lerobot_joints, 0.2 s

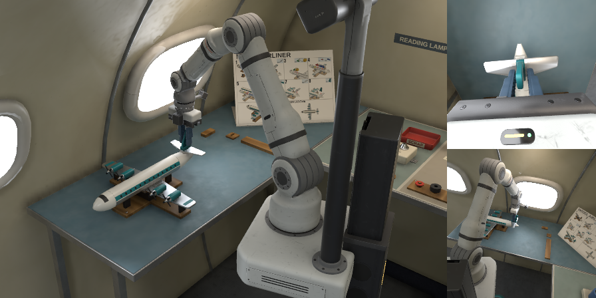R joints 29 29 104 0 46 79, 518 -253 137, 0 0 -100, -95 30 0, 20. Torso joints 540. Base. Camera -248 1312 1080, 32 -81 -49, -93 -37 0
{"j1.pos": 28.9, "j2.pos": 29.5, "j3.pos": 104.5, "j4.pos": 0.0, "j5.pos": 45.9, "j6.pos": 78.8, "grip.pos": 18, "t1.pos": 540.5, "forward.pos": 0.0, "left.pos": 0.0, "turn_left.pos": 0.0}

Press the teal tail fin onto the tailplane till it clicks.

{"j1.pos": 28.9, "j2.pos": 27.6, "j3.pos": 103.5, "j4.pos": 0.0, "j5.pos": 48.7, "j6.pos": 78.9, "grip.pos": 18, "t1.pos": 540.5, "forward.pos": -0.1, "left.pos": 0.0, "turn_left.pos": 0.0}
